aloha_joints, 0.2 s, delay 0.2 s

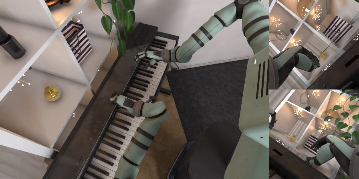R joints 111 76 -119 116 115 47 -27, 631 -141 835, 51 55 -66, 68 22 70, 33, tips 13 16 104, 18 63 106, 3 62 106. L joints 68 31 -58 115 24 -135 124, 607 89 823, 65 25 -72, -70 -18 -69, 0, tips 14 -32 104, 18 -43 105, 6 -43 104. Torso joints 99. Camera 328 261 1450, 34 -38 -86, -81 -59 -5
[1.186, 0.538, -1.005, 2.014, 0.412, -2.360, 2.157, 0.00, 0.014, -0.032, 0.104, 0.018, -0.043, 0.105, 0.006, -0.043, 0.104, 1.929, 1.334, -2.071, 2.021, 2.008, 0.824, -0.478, 0.41, 0.013, 0.016, 0.104, 0.018, 0.063, 0.106, 0.003, 0.062, 0.106, 0.099]

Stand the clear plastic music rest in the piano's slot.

[1.277, 0.566, -0.901, 1.958, 0.614, -2.313, 2.067, 0.00, 0.018, -0.060, 0.089, 0.016, -0.026, 0.096, 0.004, -0.032, 0.098, 1.949, 1.556, -2.114, 2.251, 1.965, 0.810, -0.544, 0.41, 0.013, 0.016, 0.104, 0.018, 0.062, 0.105, 0.003, 0.061, 0.105, 0.099]
